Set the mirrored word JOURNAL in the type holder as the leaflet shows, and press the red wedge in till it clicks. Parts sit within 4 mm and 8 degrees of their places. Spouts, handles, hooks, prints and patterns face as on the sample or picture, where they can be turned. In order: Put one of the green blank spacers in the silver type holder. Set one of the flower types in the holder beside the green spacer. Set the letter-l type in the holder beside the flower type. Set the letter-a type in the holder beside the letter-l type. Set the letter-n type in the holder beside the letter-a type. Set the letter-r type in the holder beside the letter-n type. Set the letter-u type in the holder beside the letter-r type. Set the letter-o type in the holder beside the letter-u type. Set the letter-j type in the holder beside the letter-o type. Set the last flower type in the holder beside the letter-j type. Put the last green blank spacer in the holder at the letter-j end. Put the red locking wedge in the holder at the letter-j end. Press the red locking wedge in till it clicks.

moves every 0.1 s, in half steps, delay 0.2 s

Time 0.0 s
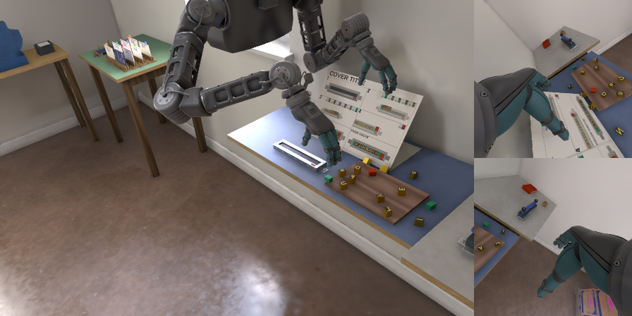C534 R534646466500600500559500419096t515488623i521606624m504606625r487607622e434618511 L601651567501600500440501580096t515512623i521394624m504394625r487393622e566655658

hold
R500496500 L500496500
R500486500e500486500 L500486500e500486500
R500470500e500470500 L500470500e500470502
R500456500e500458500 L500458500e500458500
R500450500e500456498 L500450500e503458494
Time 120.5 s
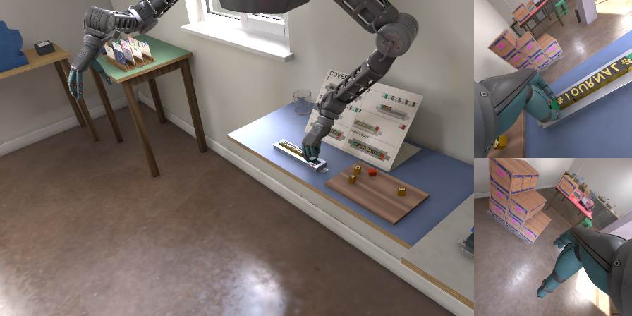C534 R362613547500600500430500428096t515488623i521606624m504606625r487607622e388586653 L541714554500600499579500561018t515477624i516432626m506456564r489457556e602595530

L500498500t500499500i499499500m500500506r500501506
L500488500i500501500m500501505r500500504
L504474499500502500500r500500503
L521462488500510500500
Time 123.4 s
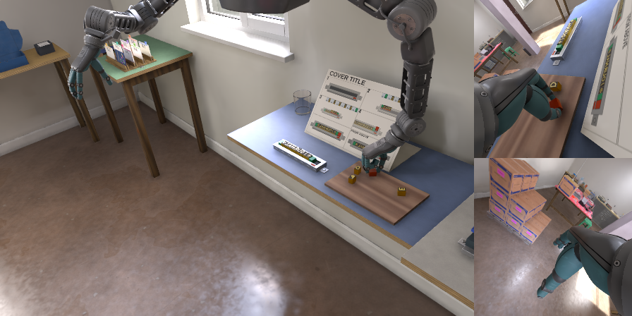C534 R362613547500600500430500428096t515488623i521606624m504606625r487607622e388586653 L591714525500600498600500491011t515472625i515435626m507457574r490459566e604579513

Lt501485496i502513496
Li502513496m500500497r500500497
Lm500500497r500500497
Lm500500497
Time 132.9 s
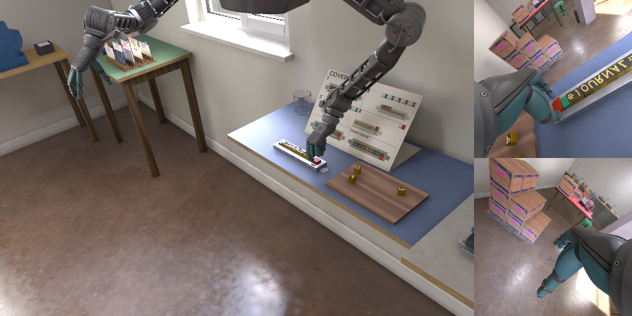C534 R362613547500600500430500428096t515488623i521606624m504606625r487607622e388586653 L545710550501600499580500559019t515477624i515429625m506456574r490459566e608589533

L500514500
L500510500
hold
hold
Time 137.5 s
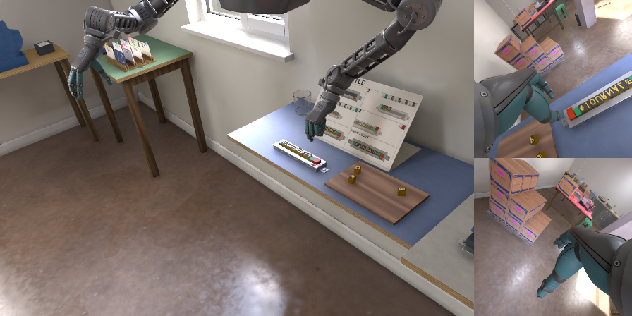C534 R362613547500600500430500428096t515488623i521606624m504606625r487607622e388586653 L545688551501600499580500559019t515477624i515429625m507457574r490460566e612575522

hold
hold
hold
hold
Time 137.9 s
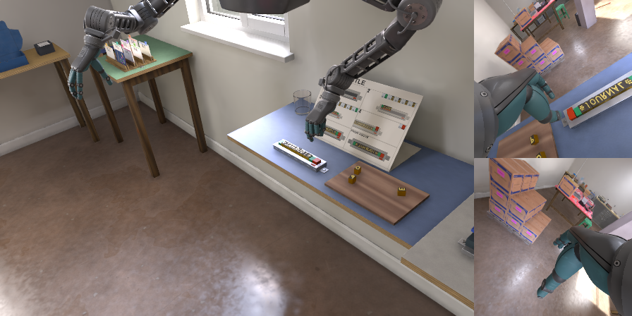C534 R362613547500600500430500428096t515488623i521606624m504606625r487607622e388586653 L545688550501600499581500559019t515477624i515429625m507457574r490460566e612575522

hold
hold
hold
hold
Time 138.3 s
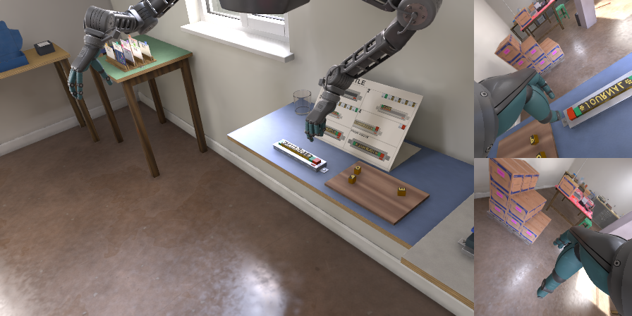C534 R362613547500600500430500428096t515488623i521606624m504606625r487607622e388586653 L545688550501600499581500559019t515477624i515429625m507457574r490460566e612575522

done
